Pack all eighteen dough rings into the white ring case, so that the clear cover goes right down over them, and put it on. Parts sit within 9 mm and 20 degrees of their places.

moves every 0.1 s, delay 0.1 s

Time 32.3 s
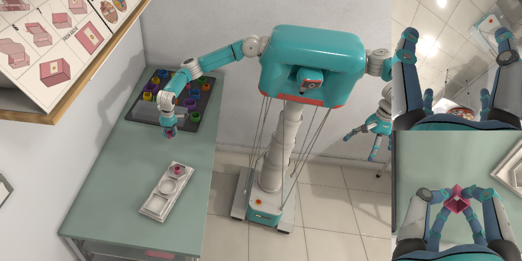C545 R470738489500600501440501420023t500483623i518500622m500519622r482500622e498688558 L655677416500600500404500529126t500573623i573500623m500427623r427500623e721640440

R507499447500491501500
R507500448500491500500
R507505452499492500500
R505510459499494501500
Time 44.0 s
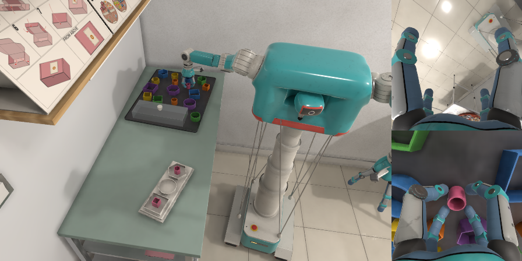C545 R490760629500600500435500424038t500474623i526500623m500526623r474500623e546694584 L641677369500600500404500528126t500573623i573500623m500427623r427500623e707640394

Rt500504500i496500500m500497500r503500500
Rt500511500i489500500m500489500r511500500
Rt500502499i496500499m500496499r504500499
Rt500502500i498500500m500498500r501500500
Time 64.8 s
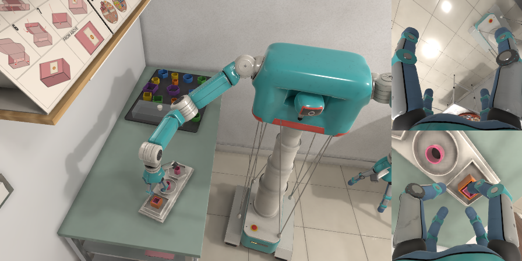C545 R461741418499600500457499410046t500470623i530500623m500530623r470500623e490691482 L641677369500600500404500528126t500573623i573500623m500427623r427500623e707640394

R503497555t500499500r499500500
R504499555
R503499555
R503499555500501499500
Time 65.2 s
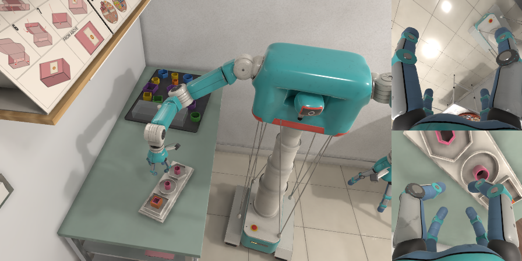C545 R463740442499600500457499410048t500469623i531500623m500531623r469500623e486694508 L640677369501600500404500528126t500573623i573500623m500427623r427500623e707640393

R503499554
R503499554
R503499555
R503499555
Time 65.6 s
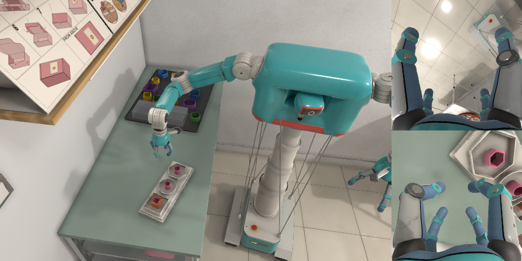C545 R464740466500600499456499410048t500469623i531500623m500531623r469500623e487691532 L640677369501600500404500528126t500573623i573500623m500427623r427500623e707640393

R503499555
R503499555
R503499555
R503499554
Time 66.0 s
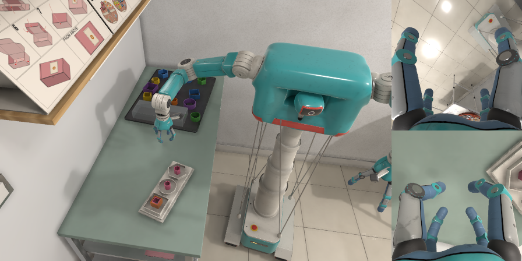C545 R465740490500600499457499410048t500469623i531500623m500531623r469500623e494686554 L640677369501600500404500528126t500573623i573500623m500427623r427500623e707640393

R503500554
R503500555
R503499555
R503499554e536502527
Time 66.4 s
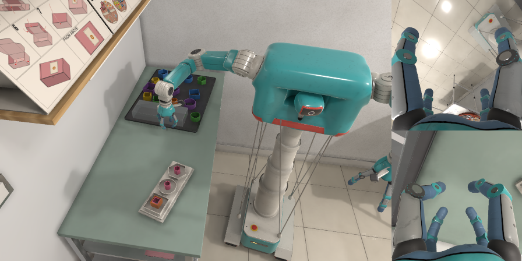C545 R467740514500600499457500410048t500469623i531500623m500531623r469500623e507682571 L640677369501600500404500528126t500573623i573500623m500427623r427500623e707640393

R503499554e539510522
R503500554e539513517
R504499554e537513513
R504499554e534509511
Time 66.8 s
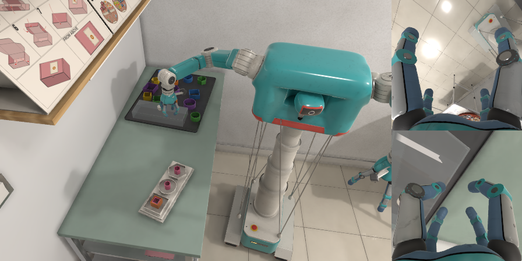C545 R468740537500600499457499410048t500469623i531500623m500531623r469500623e523685582 L641677369501600500404500528126t500573623i573500623m500427623r427500623e707640393

R503500554e530508508
R503500554e527505507
R503500554501500501500e523506504
R503500554e519505503
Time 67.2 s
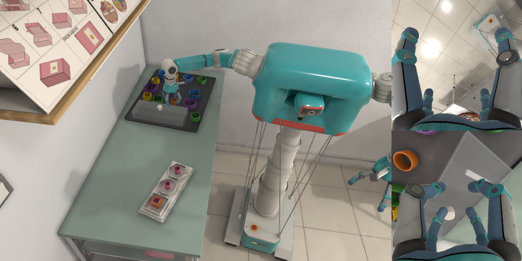C545 R469740561500600500457500410048t500469623i531500623m500531623r469500623e536688585 L641677369501600500404500528126t500573623i573500623m500427623r427500623e707640393

R504502553e514501503
R503509548e509507498
R502515539e505510496
R502517523
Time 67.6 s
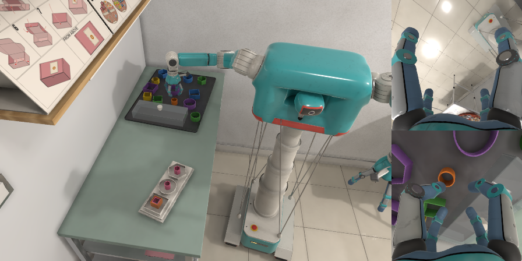C545 R471743583500600500457500410048t500469623i531500623m500531623r469500623e543690586 L641677369500600500404500528126t500573623i573500623m500427623r427500623e707640394

R501515510
R500509503
hold
hold
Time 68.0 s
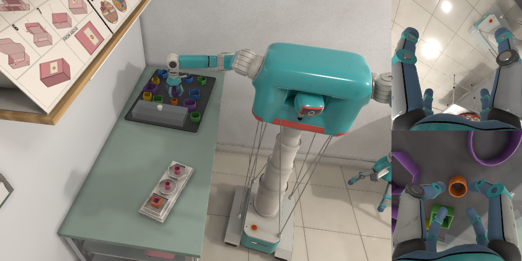C545 R471748588500600500457500410048t500469623i531500623m500531623r469500623e544693585 L641677369500600500404500528126t500573623i573500623m500427623r427500623e707640394

hold
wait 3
R500499499
hold
hold
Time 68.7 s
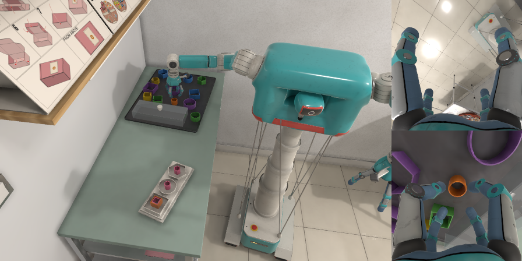C545 R471748587500600500457500410048t500469623i531500623m500531623r469500623e544693585 L641677369500600500404500528126t500573623i573500623m500427623r427500623e707640394

hold
R499506500t500501500i499500500r501500500
R498513499
R497520499
R498524500
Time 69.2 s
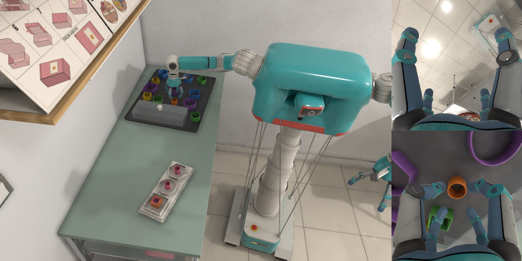C545 R470751587500600500457500410047t500470623i531500623m500531623r470500623e543694584 L641677369500600500404500528126t500573623i573500623m500427623r427500623e707640394

R500521500
R501514500
R500506500
R500501500
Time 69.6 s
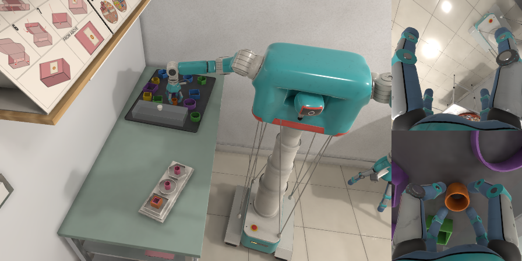C545 R470760587500600500457500410047t500470623i530500623m500531623r470500623e542697582 L641677369500600500404500528126t500573623i573500623m500427623r427500623e707640394

hold
R500499500
Rt500504500i495500500m500496500r505500500
Rt500509500i491500500m500491500r509500500
Rt500504499i493500498m500493498r506500498
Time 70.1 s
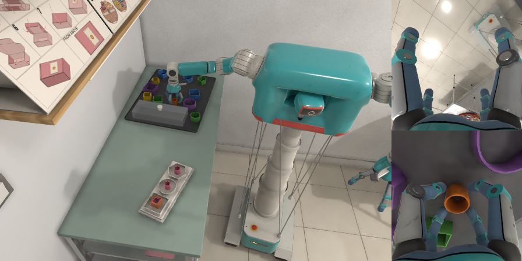C545 R470761587500600500457500410046t500471623i529500623m500530623r471500623e542698582 L641677369500600500404500528126t500573623i573500623m500427623r427500623e707640394

Rt500502500i497500500m500497500r503500500
Rt500501500i498500500m500499500r501500500
Rt500506499i492500498m500493498r508500498
R500498500t500510496i485500494m500486494r515500494
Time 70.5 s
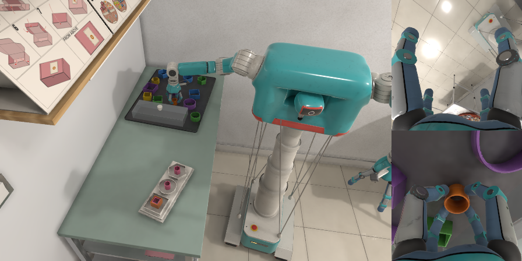C545 R470761587500600500457500410036t500476623i524500623m500525623r475500623e542698581 L641677369500600500404500528126t500573623i573500623m500427623r427500623e707640394

R500491500t500512495i483500492m500483493r518500492
R500481501
R500469501r516500493
R500460498
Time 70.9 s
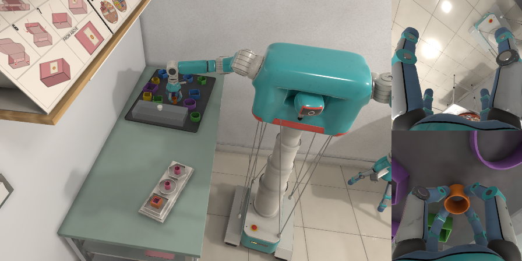C545 R470757587500600500457500410032t500478623i522500623m500523622r477500623e542696583 L641677369500600500404500528126t500573623i573500623m500427623r427500623e707640394

R500460486
R500465471e498495502
R500477459e495504496
R500489451 L500499500
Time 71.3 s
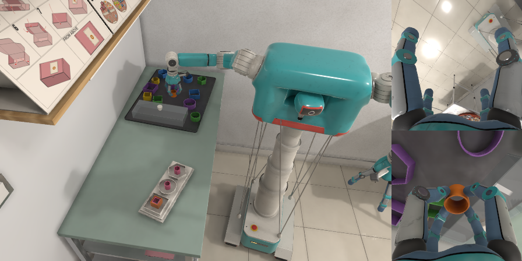C545 R470741580499600500457500410031t500478623i522500622m500523622r477500623e543691586 L641677369500600500404500528126t500573623i573500623m500427623r427500623e707640394

R500497448
R500499447499500499500
R500499447
R500499447
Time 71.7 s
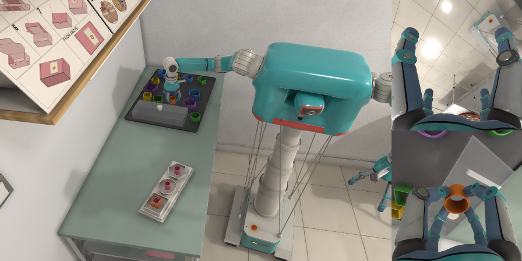C545 R470738558500600500457500410031t500478623i522500622m500523622r477500623e538695582 L641677369500600500404500528126t500573623i573500623m500427623r427500623e707640394

R500499448e477504489
R500498448e472494493
R501498448e469491491
R501499448e467490488
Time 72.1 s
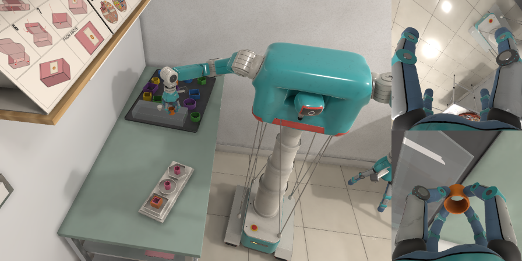C545 R470738534500600500457500410031t500478623i522500622m500523622r477500623e528697577 L641677369500600500404500528126t500573623i573500623m500427623r427500623e707640394

R500499447e464488484
R500499447e463491479
R501499447e463492474
R501499448e464493470
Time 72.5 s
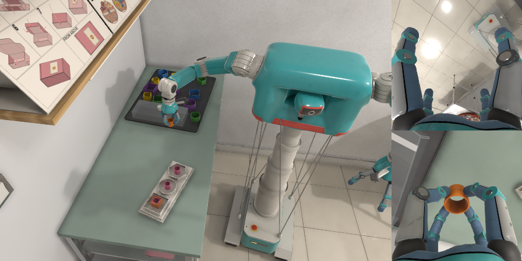C545 R470738511500600500457500410031t500478623i522500622m500523622r477500623e512692570 L641677369500600500404500528126t500573623i573500623m500427623r427500623e707640394

R500498449
R500498448
R500499448
R501499448500500499500
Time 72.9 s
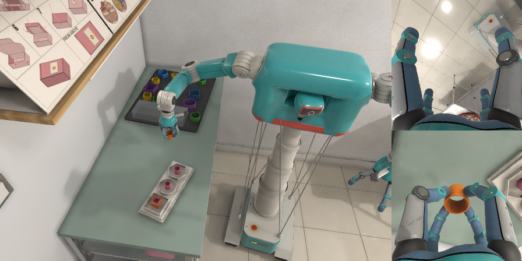C545 R470738488500600500457500410031t500478623i522500622m500523622r477500623e498692554 L641677369500600500404500528126t500573623i573500623m500427623r427500623e707640394

R501498447e477496454
R501498447e480495454
R500498448
R501499448
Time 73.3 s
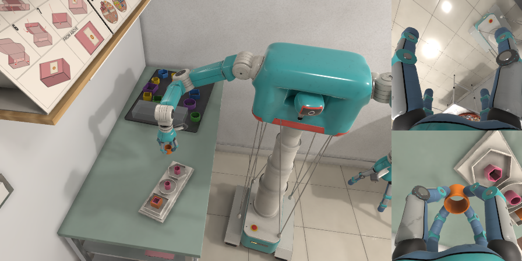C545 R470738464500600501456501410031t500478623i522500622m500523622r477500623e488692534 L641677369500600500404500528126t500573623i573500623m500427623r427500623e707640394

R501499447
R501500449
R501505454
R501511461
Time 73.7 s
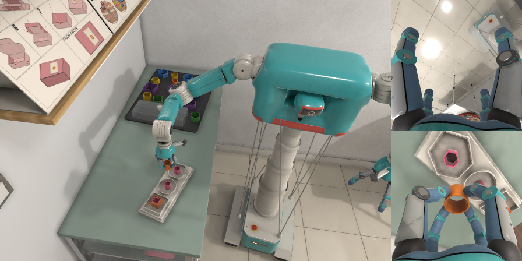C545 R470739441501600501456501410031t500478623i522500622m500523622r477500623e486694511 L641677369500600500404500528126t500573623i573500623m500427623r427500623e707640394

R501513475
R501512488
R500506496
R500501500
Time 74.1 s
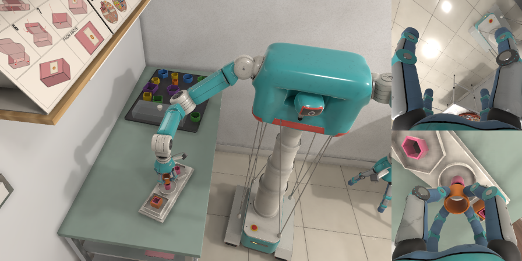C545 R471744429501600500456501410031t500478623i522500622m500523622r477500623e488697498 L641677369500600500404500528126t500573623i573500623m500427623r427500623e707640394

hold
hold
hold
hold
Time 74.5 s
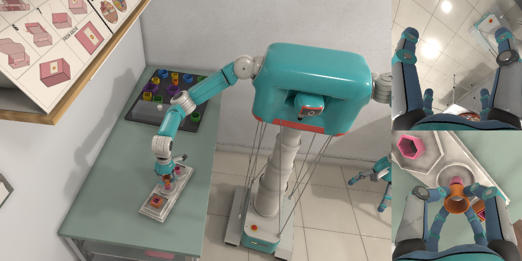C545 R470745428500600500456500410031t500478623i522500622m500523622r477500623e489697498 L641677369500600500404500528126t500573623i573500623m500427623r427500623e707640394

R500498502
hold
hold
hold
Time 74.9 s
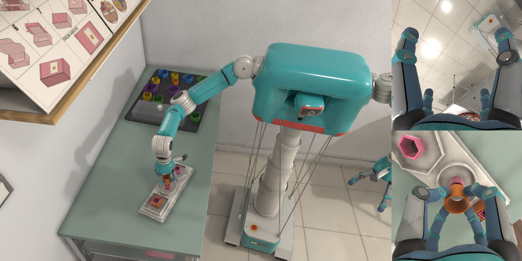C545 R470745429500600500456500410031t500478623i522500622m500523622r477500623e489697499 L641677369500600500404500528126t500573623i573500623m500427623r427500623e707640394

R502502501500499501500
R503506502501499501500t500511495i485500494m499485494
R502510502
R500512501
